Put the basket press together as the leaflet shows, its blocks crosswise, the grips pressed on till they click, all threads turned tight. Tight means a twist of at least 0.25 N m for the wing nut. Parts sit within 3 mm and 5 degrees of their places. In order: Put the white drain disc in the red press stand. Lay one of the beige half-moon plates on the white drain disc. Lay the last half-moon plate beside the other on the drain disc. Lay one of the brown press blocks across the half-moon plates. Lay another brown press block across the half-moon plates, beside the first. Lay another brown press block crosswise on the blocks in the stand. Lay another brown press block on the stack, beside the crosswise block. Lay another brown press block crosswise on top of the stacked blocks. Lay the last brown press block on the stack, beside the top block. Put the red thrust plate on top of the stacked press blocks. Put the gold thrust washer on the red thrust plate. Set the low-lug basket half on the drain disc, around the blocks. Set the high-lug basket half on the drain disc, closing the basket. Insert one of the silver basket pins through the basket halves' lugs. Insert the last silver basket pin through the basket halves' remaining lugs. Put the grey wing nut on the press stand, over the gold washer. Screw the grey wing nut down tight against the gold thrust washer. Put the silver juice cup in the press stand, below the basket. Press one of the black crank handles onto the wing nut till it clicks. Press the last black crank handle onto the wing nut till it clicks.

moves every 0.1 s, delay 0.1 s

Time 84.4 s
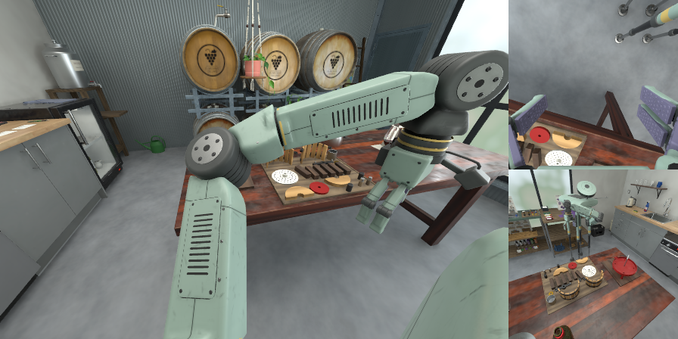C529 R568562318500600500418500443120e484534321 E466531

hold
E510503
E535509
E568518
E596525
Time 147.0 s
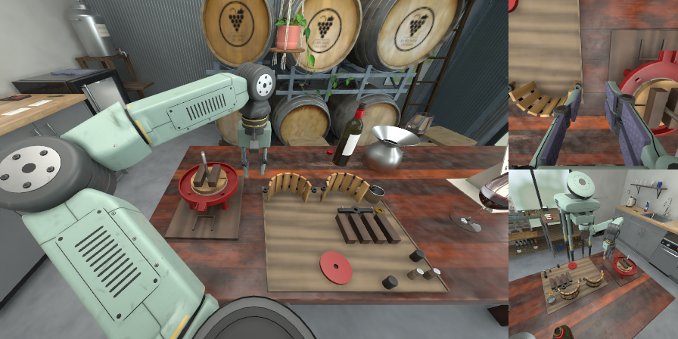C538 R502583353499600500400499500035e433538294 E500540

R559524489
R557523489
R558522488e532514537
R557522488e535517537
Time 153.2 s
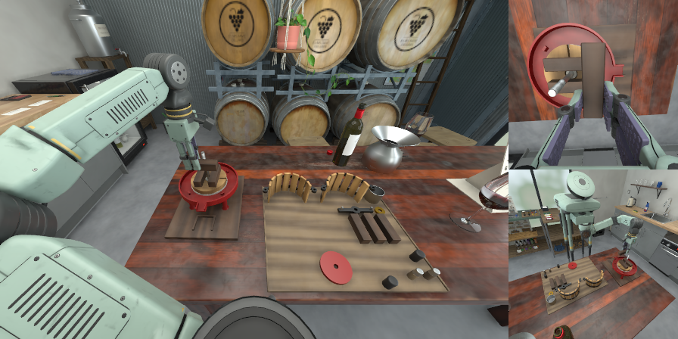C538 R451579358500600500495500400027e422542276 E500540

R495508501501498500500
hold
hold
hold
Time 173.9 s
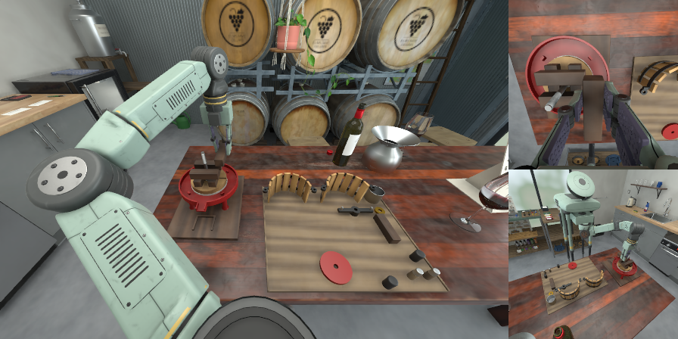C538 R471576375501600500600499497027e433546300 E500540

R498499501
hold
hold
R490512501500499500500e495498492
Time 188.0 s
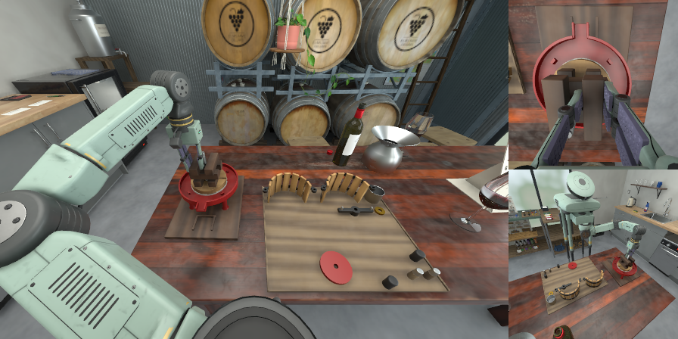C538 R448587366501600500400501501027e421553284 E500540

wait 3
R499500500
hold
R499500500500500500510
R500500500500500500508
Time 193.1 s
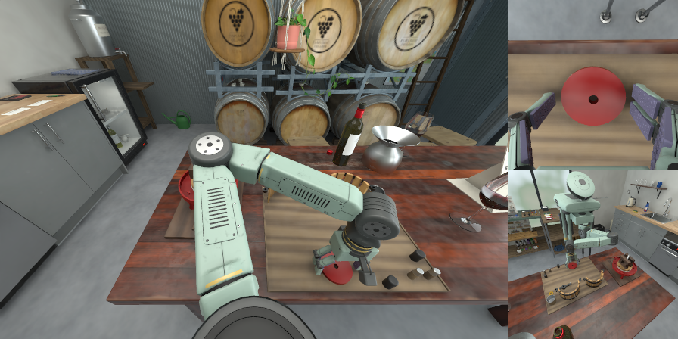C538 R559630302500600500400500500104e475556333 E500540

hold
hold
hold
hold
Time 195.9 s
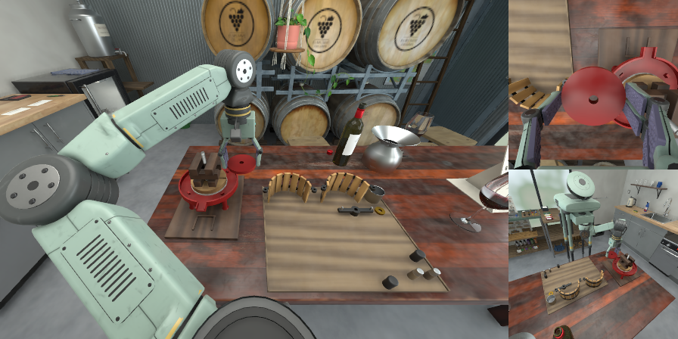C539 R487574357501600499400501501086e430545295 E500540

R455486536
R454494537
R458498533
R463498528
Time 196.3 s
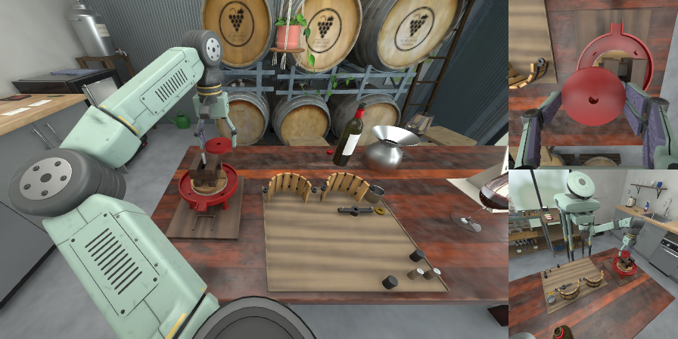C538 R468568372501600499400501502086e432544298 E500540

R475498521
R484499514
R493500507
hold
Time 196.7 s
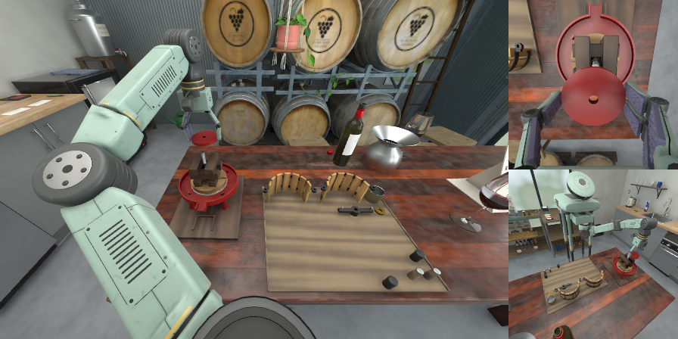C539 R456568381501600499400501502086e435545302 E500540

hold
hold
R500498500
hold
R500500494
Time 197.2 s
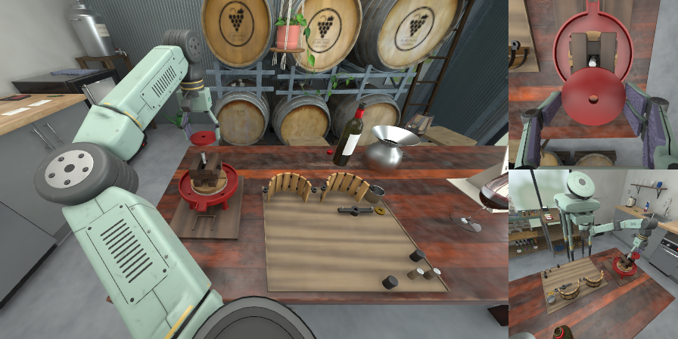C539 R455568381500600500400500502086e435545302 E500540

R501503484
R500506477
R499507476
R500507481e488502483
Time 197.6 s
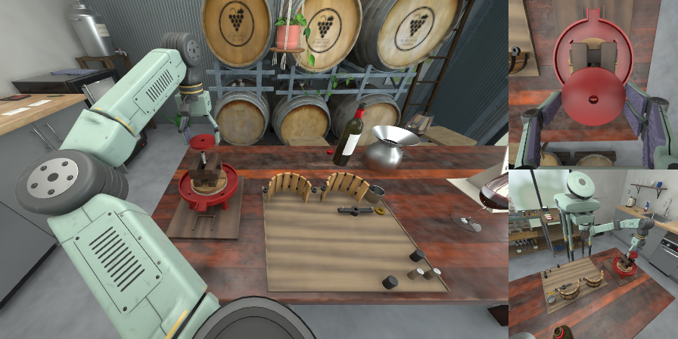C539 R455570376500600500400500502086e431546297 E500540

R500506490e494497489
R500504497e498496494
Re500498498
hold
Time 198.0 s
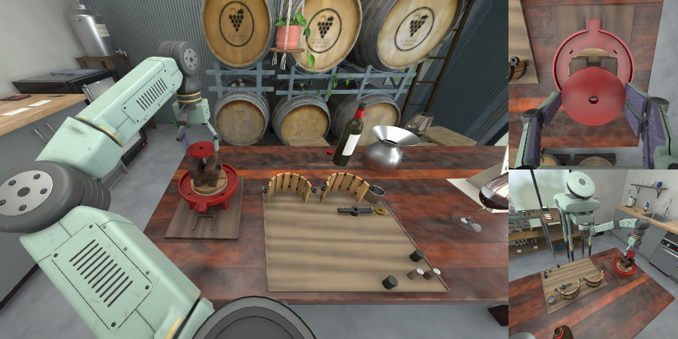C538 R455573371500600500400500502086e427546292 E500540

hold
hold
R500499500
hold
R501499499
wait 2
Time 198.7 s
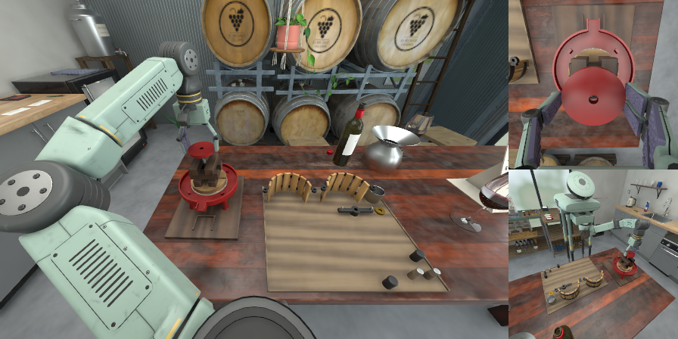C539 R455573371500600500400500502086e427546292 E500540

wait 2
R499499500
R499500500
R500502500
R500504499
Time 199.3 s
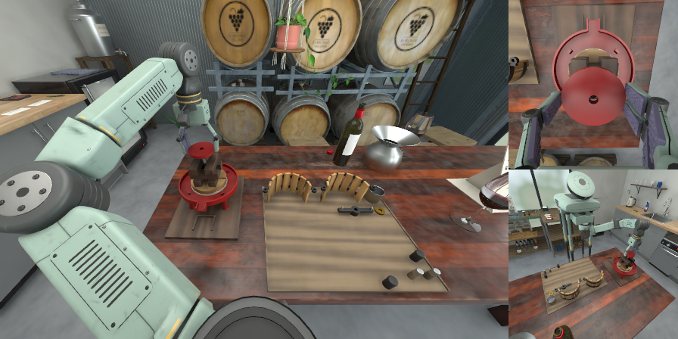C539 R455574371500600500400500502086e427546292 E500540

R500504499
R500504500
R500504500
R500504500
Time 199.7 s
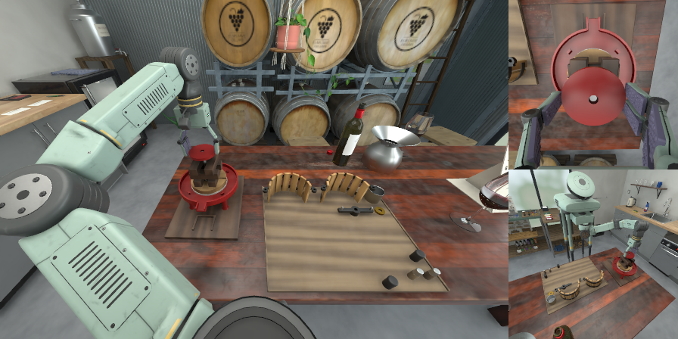C538 R455576371500600500400500502086e427547291 E500540

R500504499
R500504499
R500504500
R500503500
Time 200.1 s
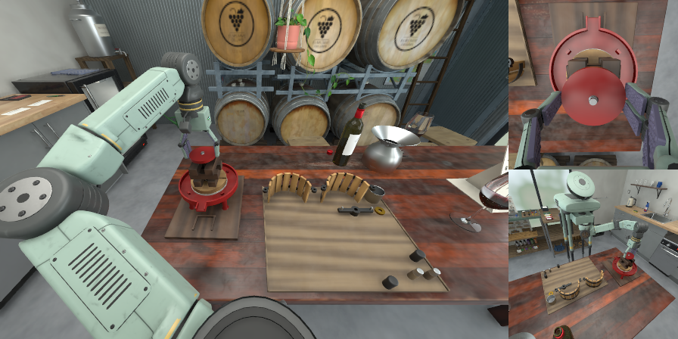C539 R455578371500600500400500502086e426549291 E500540

R501503500
R501504500
R500504500
R500504500
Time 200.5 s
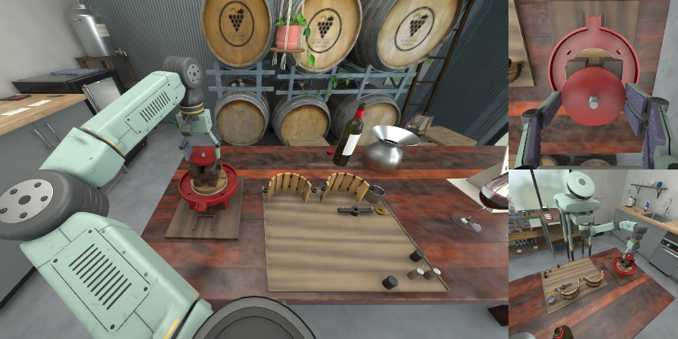C538 R455581371500600500400500502086e425550291 E500540

R500504499
R500504499
R500504500
R500502500
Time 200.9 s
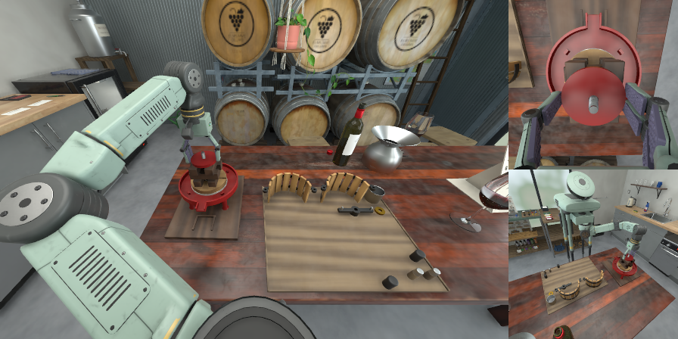C539 R455583371500600500400500502086e425551291 E500540

R500499500
hold
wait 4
R500500500500500500510
hold
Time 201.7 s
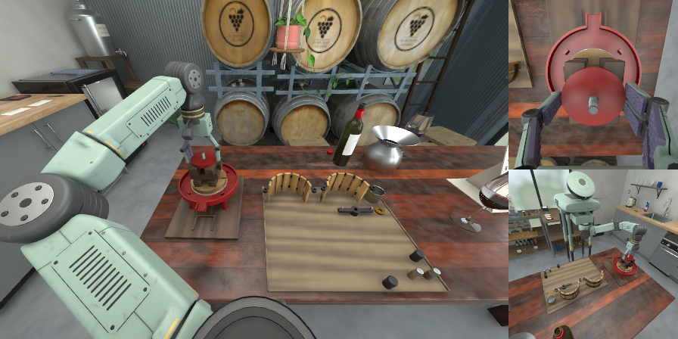C538 R455583371500600500400500502086e425551291 E500540

hold
hold
R500499500
R500488500
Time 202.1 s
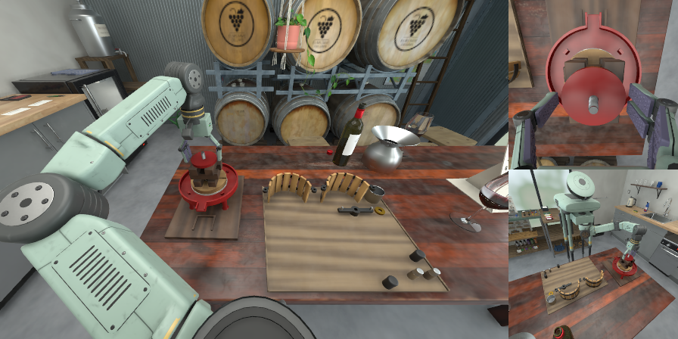C538 R455583371500600500400500502096e425551291 E500540

R501473500500499500500
R515469498500493500500
R533475496500486500500
R549484494500480500500
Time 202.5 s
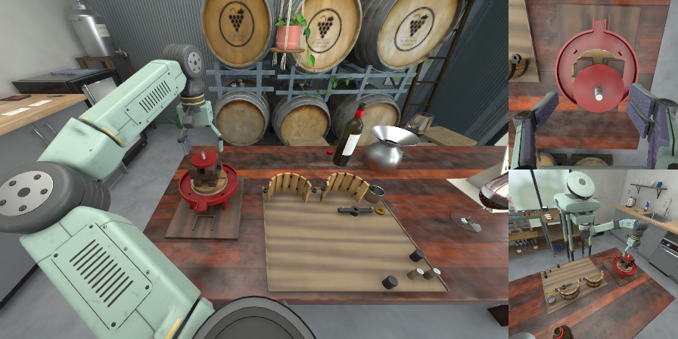C538 R459573370500600500400500495096e427546292 E500540

R559492493500476500500
R562501493500475500500
R562508493499475499500
R561512493499475499500e520487514
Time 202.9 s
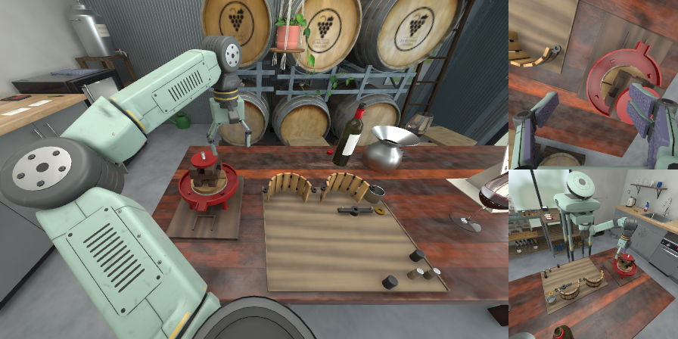C538 R484571368499600500408499462096e434540297 E500540

R560514493500475499500e522487515
R561514492500474500500e522499523
R561514493500474499489e524504527
R561515494500475499500e526510530
